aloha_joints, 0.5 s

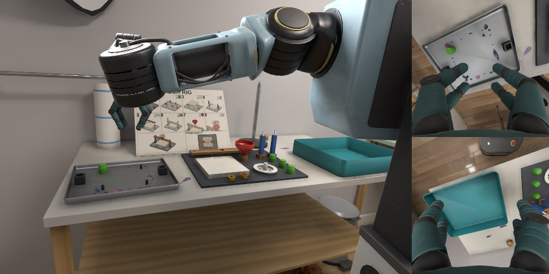R joints 109 54 -93 108 -75 98 145, 441 -207 289, 0 0 -100, 0 100 0, 112, tips 19 -66 131, 19 66 131, -19 66 131, -19 -66 131. L joints -42 67 58 98 -105 104 -104, 314 587 179, 2 0 -100, -4 -100 0, 37, tips 18 27 131, 19 -27 131, -19 -27 131, -19 27 131. Torso joints 715. Base. Camera -390 389 338, 96 -4 -26, -3 -100 6
[-0.739, 1.171, 1.007, 1.711, -1.839, 1.810, -1.813, 0.33, 0.018, 0.027, 0.131, 0.019, -0.027, 0.131, -0.019, -0.027, 0.131, -0.019, 0.027, 0.131, 1.904, 0.934, -1.631, 1.888, -1.316, 1.707, 2.536, 1.00, 0.019, -0.066, 0.131, 0.019, 0.066, 0.131, -0.019, 0.066, 0.131, -0.019, -0.066, 0.131, 0.715, 0.000, 0.000, 0.000]

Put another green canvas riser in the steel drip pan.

[-0.410, 1.037, 0.669, 1.826, -1.796, 1.823, -1.861, 0.33, 0.018, 0.027, 0.131, 0.019, -0.027, 0.131, -0.019, -0.027, 0.131, -0.019, 0.026, 0.130, 1.904, 0.934, -1.632, 1.887, -1.317, 1.706, 2.535, 1.00, 0.019, -0.066, 0.131, 0.019, 0.066, 0.131, -0.019, 0.066, 0.131, -0.019, -0.066, 0.131, 0.715, 0.000, 0.000, 0.000]
